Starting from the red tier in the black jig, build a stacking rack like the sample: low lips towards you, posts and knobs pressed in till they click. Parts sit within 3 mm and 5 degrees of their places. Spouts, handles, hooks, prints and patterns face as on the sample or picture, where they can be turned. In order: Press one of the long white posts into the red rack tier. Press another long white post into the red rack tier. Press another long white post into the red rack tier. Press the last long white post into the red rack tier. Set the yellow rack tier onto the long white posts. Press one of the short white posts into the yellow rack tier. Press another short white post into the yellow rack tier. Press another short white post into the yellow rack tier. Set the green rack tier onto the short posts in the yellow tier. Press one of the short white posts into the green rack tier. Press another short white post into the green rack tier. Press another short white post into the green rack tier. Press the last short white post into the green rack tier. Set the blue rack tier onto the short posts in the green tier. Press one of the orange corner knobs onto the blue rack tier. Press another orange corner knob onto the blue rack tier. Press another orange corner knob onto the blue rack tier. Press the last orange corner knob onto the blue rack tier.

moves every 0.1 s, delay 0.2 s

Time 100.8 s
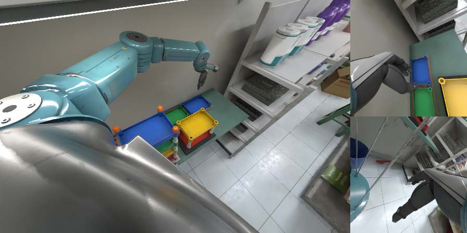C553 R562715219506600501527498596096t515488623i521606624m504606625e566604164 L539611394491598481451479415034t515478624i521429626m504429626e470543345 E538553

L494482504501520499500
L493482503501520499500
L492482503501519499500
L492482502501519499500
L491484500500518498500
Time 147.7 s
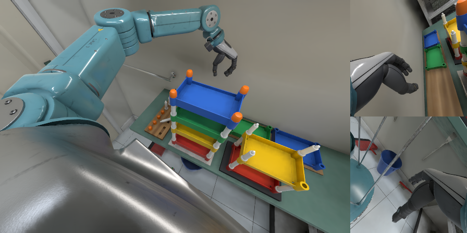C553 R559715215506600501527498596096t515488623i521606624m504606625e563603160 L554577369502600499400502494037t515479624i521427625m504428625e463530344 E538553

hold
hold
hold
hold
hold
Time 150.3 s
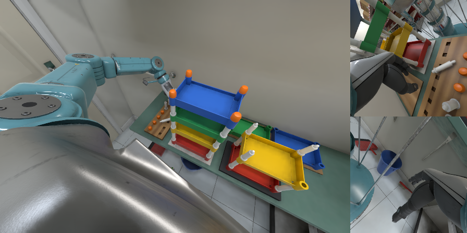C553 R559715215506600501527498596096t515488623i521606624m504606625e563603161 L496627366524596514449500586037t515479624i521427625m504428625e426555337 E538553

L479524481501514497500
L485521486501510498500
L491516492500506499500
L496509496500503499500
hold
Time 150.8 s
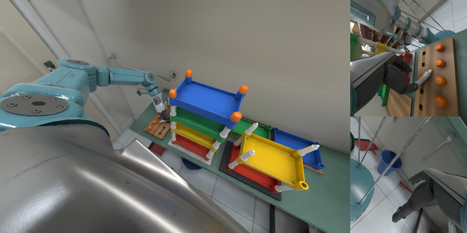C553 R559715215506600501527498596096t515488623i521606624m504606625e563603161 L485640356533594510471500596037t515479624i521427625m504428625e422559335 E538553

hold
hold
L500510502500499500500t500495500i500504500m500505500
L499520504501498500500
L499522503i500504500m500505500
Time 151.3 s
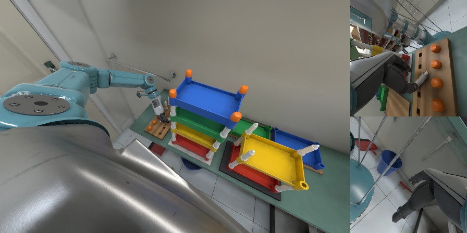C553 R559715215506600501527498596096t515488623i521606624m504606625e563603161 L485643356534594510472500596035t515479624i521428625m504429625e422560335 E538553

L500517501t500496500i500504500m500505500
L501509500i500504500m500505500
L500503500t500497500i500504500m500505500
Lt500497500i500504500m500505500
Lt500496500i500504500m500505500
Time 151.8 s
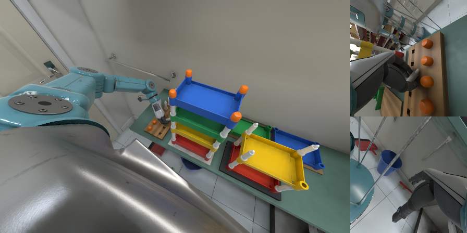C553 R559715215506600501527498596096t515488623i521606624m504606625e563603161 L485650356534594511471500596023t515473624i521434625m504436625e425564334 E538553

Lt500496500i500504500m500505500
Lt500496500i500504500
Lt500501500i500504500m500500499
Li500504500m500499499
Lt500496499i500501500m500502499
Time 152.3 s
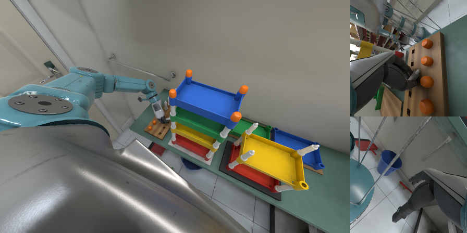C553 R559715215506600501527498596096t515488623i521606624m504606625e563603161 L485650356534594511471499596015t515470625i521440625m504441626e425564334 E538553

L500499501t501490498i500502499m500504499
L500493500t501485497i499505498m500506499
L500486500i499506497
L500480500i499508497e493487502
L500479500m500505498
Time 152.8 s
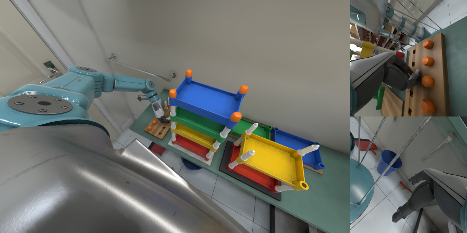C553 R559715215506600501527498596096t515488623i521606624m504606625e563603161 L485647356534594511471499596011t516467624i521440625m504442626e424562334 E538553

L500486500
hold
hold
hold
hold
hold
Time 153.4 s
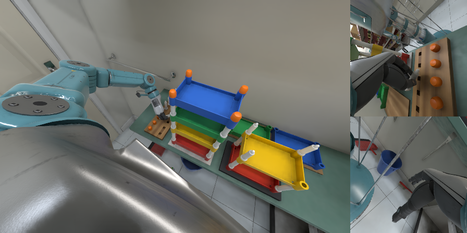C553 R559715215506600501527498596096t515488623i521606624m504606625e563603161 L485641356534594511471499596011t515468625i521440625m504443625e422558335 E538553

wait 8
L504492503500498500500
L509484506500495500500t499488496i500507498m501505498
L517477511500491501500
L524473516500487501500
L530469519500484500500
L533467521500482500500
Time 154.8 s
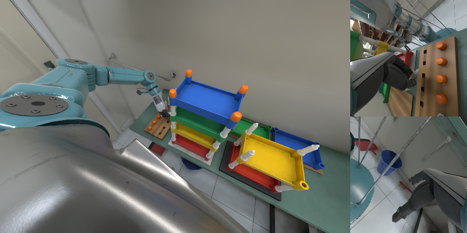C553 R559715215506600501527498596096t515488623i521606624m504606625e563603161 L488635359532594513464499593011t515468625i521440625m504443626e422557335 E538553

L534466522500481500500e512489508
L534464522500481500500
L533463521500481500500
L533461519500481500500
L534460517500481500500
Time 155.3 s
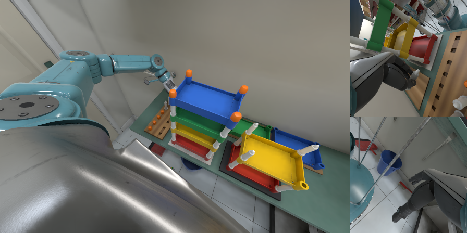C553 R559715215506600501527498596096t515488623i521606624m504606625e563603161 L507616372524594523433499574011t515468624i521441625m504443626e429551340 E538553

L534459516500481500500
L535459514500481499500e520480508
L536460511500481499500
L537460509501481500500
L537462507501481500500t501488496m500506497
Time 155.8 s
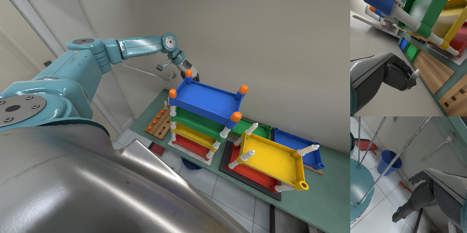C553 R559715215506600501527498596096t515488623i521606624m504606625e563603161 L525594380515594530412499547011t515468624i521441625m504443626e439542344 E538553

L535466505501482499500
L531472503500485499500
L524480501500489499500
L516487500500492500500
L508494500
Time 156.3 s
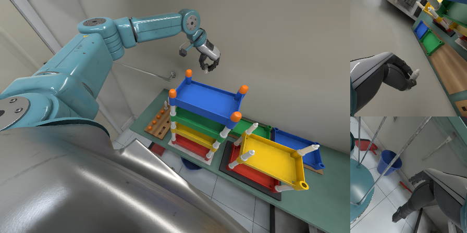C553 R559715215506600501527498596096t515488623i521606624m504606625e563603161 L541577383506594534402499520011t515468624i521441625m504443625e451534345 E538553

hold
L500500500
hold
B500499500
B498493499
L500500500 B494482496
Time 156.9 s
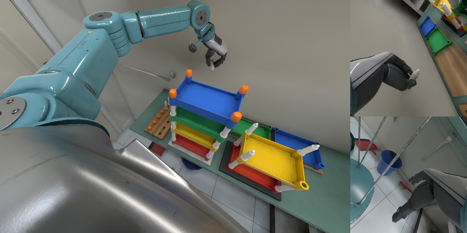C553 R559715215506600501527498596096t515488623i521606624m504606625e563603160 L546574383504594534401499513011t515468624i521441625m504443625e455532345 E538553

L501499498501499500500 B489470493
B485460491
B482451489
B479445488
B478443487
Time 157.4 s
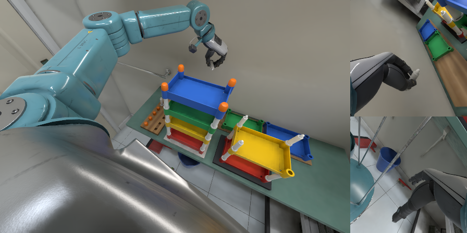C553 R559715215506600501527498596096t515488623i521606624m504606625e563603160 L546574383504594535401499512011t515468624i521441625m504443625e455532345 E538553

B479443487
B480446488
B482451489
B485459491
B489469493
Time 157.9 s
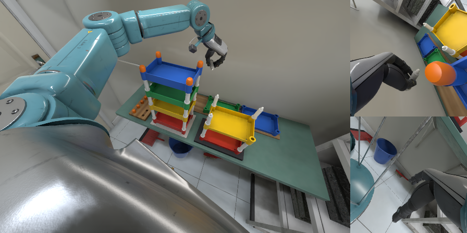C553 R559715215506600501527498596096t515488623i521606624m504606625e564603158 L546574384503594535401499512011t515468624i521441625m504443625e456532343 E538553

B493481496
hold
hold
hold
hold
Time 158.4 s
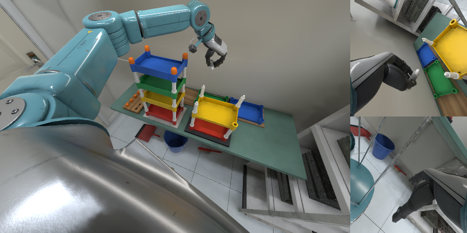C553 R559715216506600501527498596096t515488623i521606624m504606625e562603161 L546574384503593535401499512011t515468624i521441625m504443625e454532346 E538553

hold
hold
hold
L501499495498498500500
L502498489495495500500
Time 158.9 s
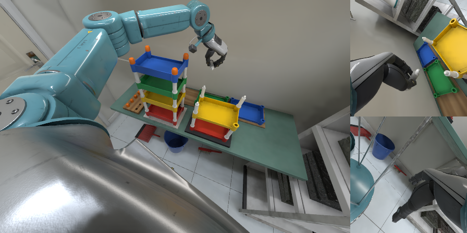C553 R559715215506600501527498596096t515488623i521606624m504606625e563603161 L546574384504594535401499512011t515468624i521441625m504443625e455532345 E538553

L503499482492493500500
L503501478489491499500
L503503474487489498500
L503503472486487498500
L503503471485487498500
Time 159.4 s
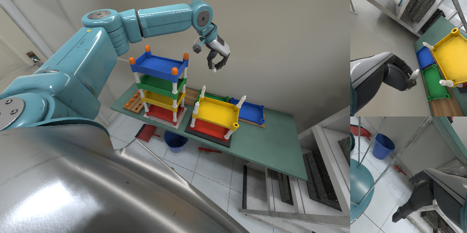C553 R559715215506600501527498596096t515488623i521606624m504606625e563603161 L547574376501597525400501502011t515468624i521441625m504443625e454531345 E538553

L503503471485487497500
L502504471485487496500
L501503472485488496500
L501502473485488495500e491501500
L500502474486487494500e488499499
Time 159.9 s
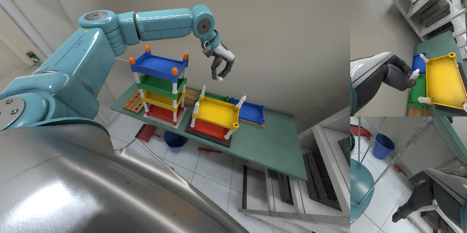C553 R559715215506600501527498596096t515488623i521606624m504606625e563603161 L548576358504600496403503476011t515468624i521441625m504443625e451532345 E538553

L499502475486487494500e487502499
L500502475486488494500
L500503476486488493500
L501502477487488492500
L501503477487488492500
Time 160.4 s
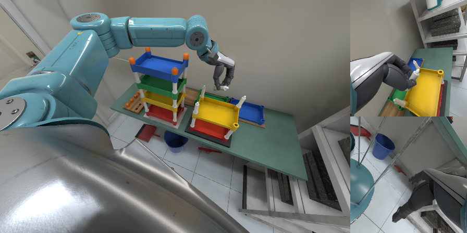C553 R559715215506600501527498596096t515488623i521606624m504606625e563603161 L549577344518595473412504454011t515468624i521441625m504443625e445534345 E538553

L501504478487488492500
L503505480487488491500t500489497i500506498m500507497
L504506482488488490500
L506508484488488490500
L509509485488488489500
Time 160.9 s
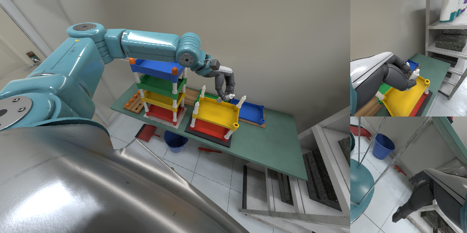C553 R559715215506600501527498596096t515488623i521606624m504606625e563603161 L550578333538584460423504436011t515468624i521441625m504443625e441538344 E538553

L512512488489489489500
L515515490489489489500
L519519493489489488500
L522522496490489488500
L523524498492490489500
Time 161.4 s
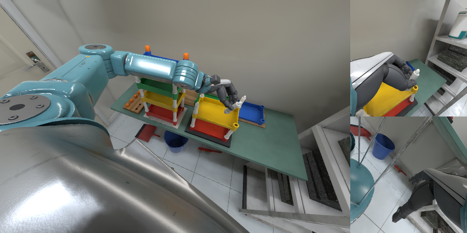C553 R559715215506600501527498596096t515488623i521606624m504606625e563603161 L558584325563563455441502419011t515468624i521441625m504444625e442556342 E538553

L522524500493491490500e515541485
L517522501495494492500e511531486
L511518502497496495500
L505511501
hold
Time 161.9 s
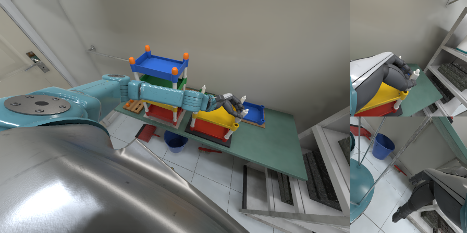C553 R559715215506600501527498596096t515488623i521606624m504606625e563603161 L569595324579544458453500412011t515468624i521441625m504444625e448575335 E538553

hold
hold
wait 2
L500499501
hold
hold
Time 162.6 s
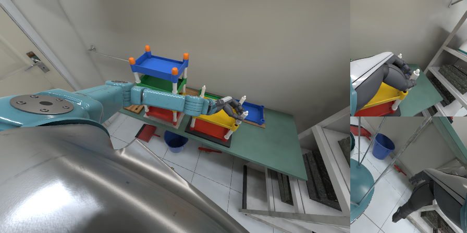C553 R559715215506600501527498596096t515488623i521606624m504606625e563603161 L570597325580543459454500411011t515468624i521441625m504444625e449576334 E538553

hold
L500504500501500497500
L500507500501500495500
L500508500500500494500
L500506500500500495500
L500504500
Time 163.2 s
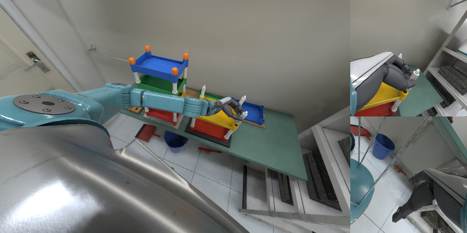C553 R559715215506600501527498596096t515488623i521606624m504606625e563603161 L570598325582541459454502411011t515468624i521441625m504444625e448579333 E538553

L500501500
hold
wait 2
L499501500
L499503500
L500504500
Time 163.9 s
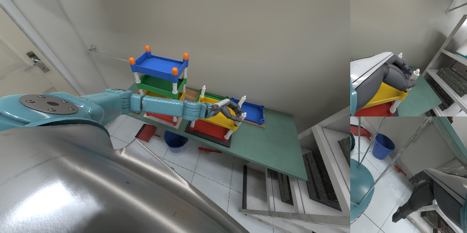C553 R559715215506600501527498596096t515488623i521606624m504606625e563603161 L570600325583537459455504411011t515468624i521441625m504444625e447582330 E538553

L501504500
L500504500
hold
hold
hold
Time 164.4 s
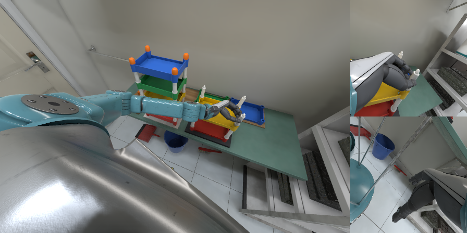C553 R559715215506600501527498596096t515488623i521606624m504606625e563603161 L570602325583537459455504411011t515468624i521441625m504444625e447583329 E538553

L501502500
L501504500500500499500
L500504500
L500503500
L500502500
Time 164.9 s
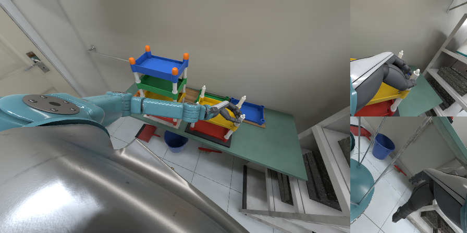C553 R559715215506600501527498596096t515488623i521606624m504606625e563603161 L570603325584537459454504411011t515468624i521441625m504444625e447585328 E538553

hold
hold
Lt500491498i499504499m501505498
Lt500497499i500501499m500502499
Lt500501500i500499500m500499500
Lt500501500i500499500m500498500
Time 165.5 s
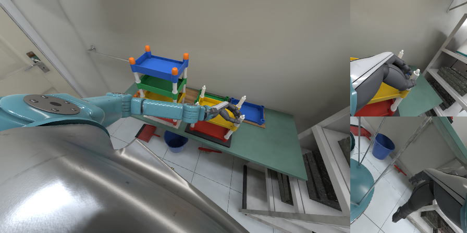C553 R559715215506600501527498596096t515488623i521606624m504606625e563603161 L570604325584537459455505411012t515469625i521441625m504444625e447585328 E538553

Lt500501500i500498500m500498500
Lt500502500i500497500m500497500
Lt500506500i500494500m500493500
Li500494500m500490500
Lt500503499
